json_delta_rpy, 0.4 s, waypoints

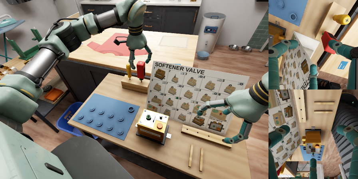R 515 -175 239, -9 27 -96, -97 20 14, 109, tips 0 -63 147, 55 32 147, -54 31 146. L 597 244 273, 2 1 -100, 31 95 1, 74, tips 0 45 147, 39 -23 147, -39 -22 146. Base. Camera 178 -125 651, 49 49 -72, 64 -76 -8

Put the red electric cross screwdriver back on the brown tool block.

{"right": {"position": {"x": 0.6, "y": -0.4, "z": -0.3}, "thumb": {"thumb_x": 0.0, "thumb_y": 0.1, "thumb_z": 0.0}, "index": {"index_x": 0.3, "index_y": 0.3, "index_z": 0.0}, "middle": {"middle_x": -0.3, "middle_y": 0.3, "middle_z": 0.0}}, "left": {"position": {"x": -7.8, "y": -4.6, "z": 0.9}, "rotation": {"roll": -0.2, "pitch": 0.4, "yaw": 0.0}, "thumb": {"thumb_x": 0.0, "thumb_y": 0.2, "thumb_z": 0.0}, "index": {"index_x": 0.5, "index_y": 0.1, "index_z": 0.2}, "middle": {"middle_x": 0.3, "middle_y": 0.3, "middle_z": -0.2}}, "base": {"forward": -0.1, "left": 0.0, "turn_left": 0.0}}
